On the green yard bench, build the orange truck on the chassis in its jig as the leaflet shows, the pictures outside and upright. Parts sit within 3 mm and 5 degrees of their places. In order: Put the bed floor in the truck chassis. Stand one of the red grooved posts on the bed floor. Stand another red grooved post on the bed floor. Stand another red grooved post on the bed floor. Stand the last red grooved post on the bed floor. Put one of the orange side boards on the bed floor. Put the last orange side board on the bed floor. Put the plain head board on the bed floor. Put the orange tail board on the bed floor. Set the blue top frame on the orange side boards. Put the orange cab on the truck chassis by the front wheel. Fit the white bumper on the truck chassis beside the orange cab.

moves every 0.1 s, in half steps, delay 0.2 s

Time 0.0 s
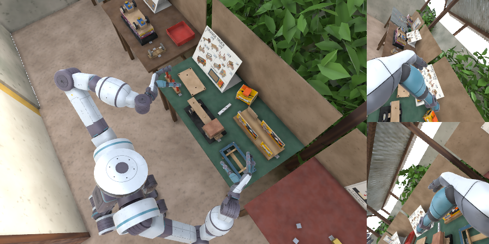C564 R540811339473496596595483526119t521486652i530630654m506630655e486920245 L462778455590522537540489409119t521513652i530370654m506370654e319758447

hold
R500496500 L500498500
R500488500e502486487 L498490501e499494503
R497480499e501472477 L497478499e499484503
R497470499e498462475 L497470499e499474503
R497464499e497456480 L497462499e500464500
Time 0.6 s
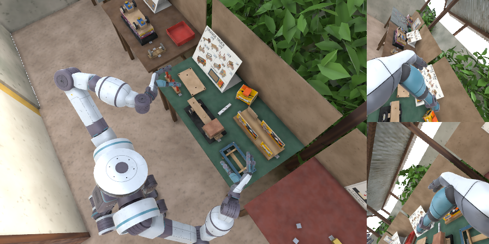C564 R540808339473495596595482526119t521486652i530630654m506630655e487917243 L462775455590522537540489409119t521513652i530370654m506370654e319757448

R500454500e500448481 L500454500e499458498
R500448500e504444482 L500448500e498454494
R500446500e506444485 L499448498e496454495
R499450498e502446489 L499450498e496456495
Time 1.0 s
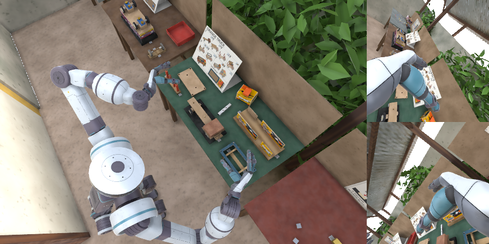C564 R540799339473495596595482526119t521486652i530630654m506630655e487907239 L461767455590522537540489409119t521513652i530370654m506370654e318748447

R500454500e501452489 L500454500e499456496
R500458500501500497500e499454490 L501456502501500497500e497458497
R500458500e497456491 L500460500e497458497
R500458500500500500500e499454492 L498458501e497458497
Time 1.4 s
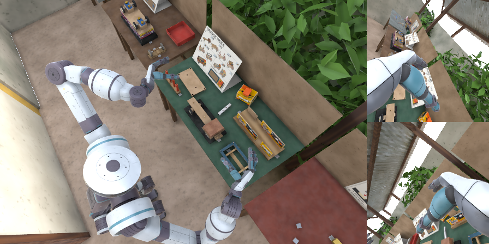C564 R540789339473495596595482526119t521486652i530630654m506630655e488896237 L461756455591522537539489409119t521513652i530370654m506370654e318739446

R500458500e498454494 L498458501e499456496
R500456500e498452494 L498456501e499454496
R500452500e499450492 L499454498e498452494
R500454500e499450492 L499454498e498452494
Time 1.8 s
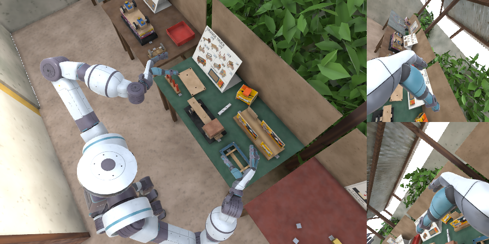C564 R540780339473495596595482526119t521486652i530630654m506630655e487886235 L461747455591521537539489409119t521513652i530370654m506370654e317730445

R499454498e497452492 L499454498e498452494
R499456498e496452493 L500456500e498452494
R500454500e496450493 L498454501e498452494
R500454500e496450493 L497454499e496450495
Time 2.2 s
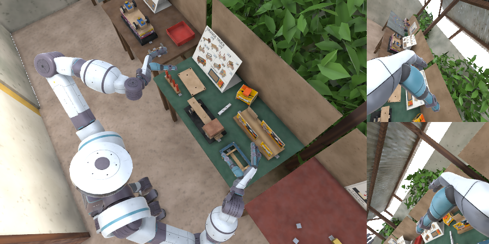C564 R540770339473495596595482526119t521486652i530630654m506630655e487875234 L461737454591521537539489409119t521513652i530370654m506370654e317719444

R498454501499500498500e493450492 L497456499e498448494
R497454499e491448492 L500454500e497446492
R499454498e491448492 L500454500e497444492
R500454500e491448492 L497452499e497444491
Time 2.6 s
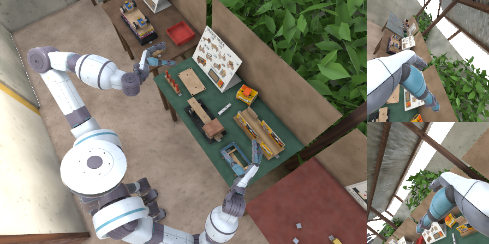C564 R539760339473496596595481526119t521486652i530630654m506630655e486864233 L461728454591521537539489409119t521513652i530370654m506370654e316709443

R500458500e489448491 L497456499e497444492
R498456501e487446492 L498456501e499442490
R498458501e484448491 L500460500e499440490
R500462500e482448491 L502462499e501440489
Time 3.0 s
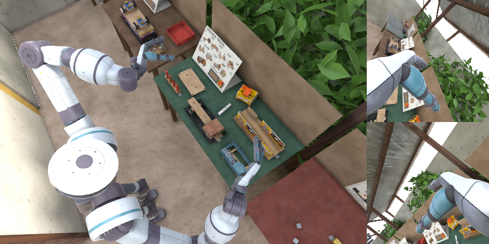C564 R539750339473495596595481526119t521486652i530630654m506630655e484853231 L460718454591521537539489409119t521513652i530370654m506370654e316697441

R503470501e478450491 L503468501e503440491
R503478501e473454488 L503476503e505440490
R505490503e479468488 L505488503e506458494
R505502503499500503500e489486491 L507502502499500503500e510480499
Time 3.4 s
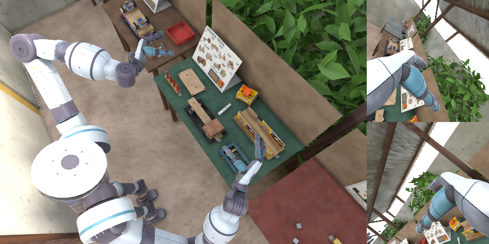C564 R539743339473495596595481526119t521486652i530630654m506630655e479843229 L461711454591521537539489409119t521513652i530370654m506370654e316684439

R505512503e498498494 L508508504
hold
hold
hold
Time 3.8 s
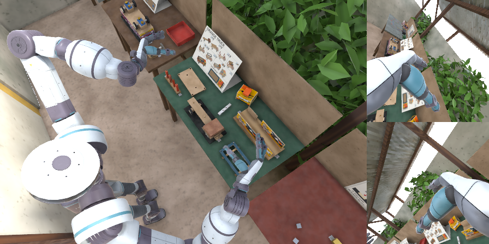C564 R541745340473496596595483526119t521486652i530630654m506630655e478841228 L463712455590522537540489409119t521513652i530370654m506370654e318682439

R497494499
B501500503
B505499510
B510497521
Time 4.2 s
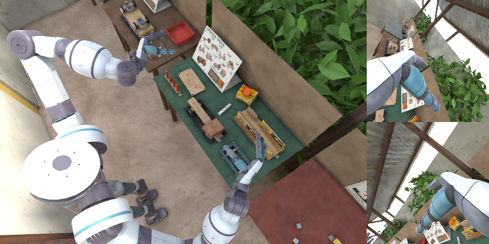C564 R540744340473496596595482526119t521486652i530630654m506630655e478841228 L461712455590522537540489409119t521513652i530370654m506370654e318682439

B516496533
B521495544
B526494554
B529494563
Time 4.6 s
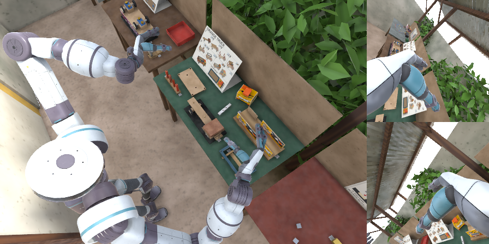C564 R542744356464496593592482534119t521486652i530630654m506630655e490841240 L454712464587522545548489413119t521514652i530370654m506370654e312682436

B533494570
B535493575
L499500503 B537492578
B538492581
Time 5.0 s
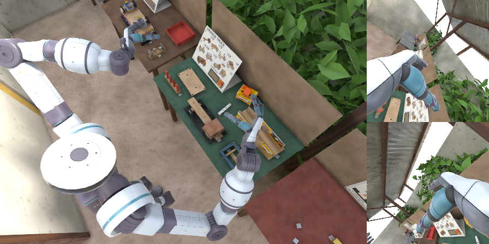C564 R542744394446496584583482552119t521486652i530630654m506630655e514841270 L434712482576522561564489424119t521514652i530370654m506370654e300682426

B539493582
B539493580
B537493577
B534493573
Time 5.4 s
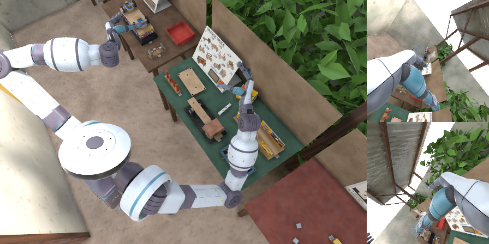C564 R531744443426496567567482572119t521486652i530630654m506630655e534841310 L403712500558522579581489443119t521514652i530370654m506370654e289682412

R497498499500502500500 B531494567
B528494558
B523495549
B518496540
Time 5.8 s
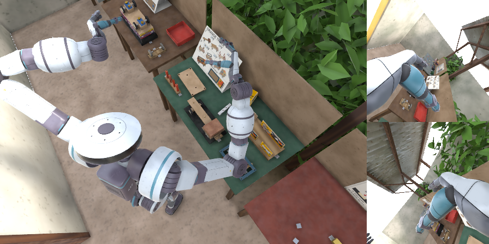C564 R516744473416496554554482582119t521486652i530630654m506630655e543841347 L381712507544522587590489458119t521514652i530370654m506370654e283682399

B513497529
B508498517
hold
hold
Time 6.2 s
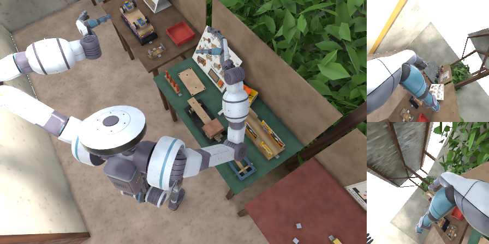C564 R506745487412496546546482587119t521486652i530630654m506630655e545841365 L368712509536522591593489466119t521514652i530370654m506370654e281682393

hold
hold
hold
hold
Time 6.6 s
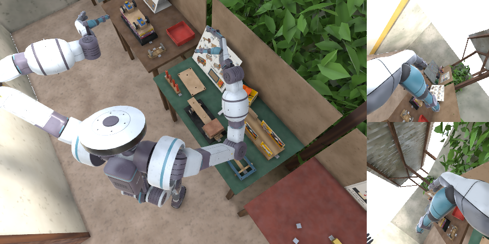C564 R506744486412496547547482587119t521486652i530630654m506630655e545841365 L368712508535522591594489466119t521514652i530370654m506370654e281682392

hold
hold
hold
hold
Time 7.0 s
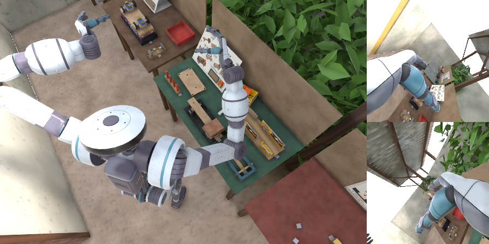C564 R506744487412496547547482587119t521486652i530630654m506630655e545841365 L368712509535522591594489466119t521514652i530370654m506370654e281682393

Li498500500m500512500
Li495500500m500542491
Li493500499m501566464
Li494500499m503556446
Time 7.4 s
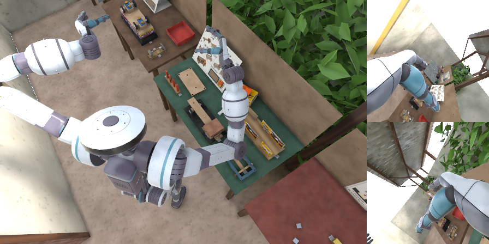C564 R506744487412496547547482587119t521486652i530630654m506630655e545841365 L368712508535522591594489466113t521514652i527371654m506389653e281682393

Lm501528457
Lm501507477
Lm501501490
hold
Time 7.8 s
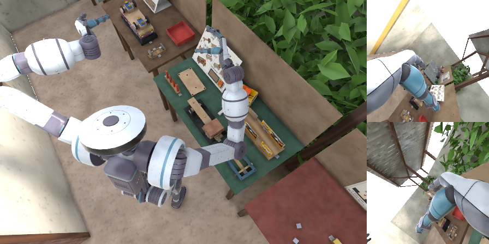C564 R506744487412496547547482587119t521486652i530630654m506630655e545841365 L368712508535522591594489466085t521514652i522371653m508445598e281682393

hold
hold
Ri499500500m500494500
Ri496500500m500465495 L500500500
Ri494500499m501435470
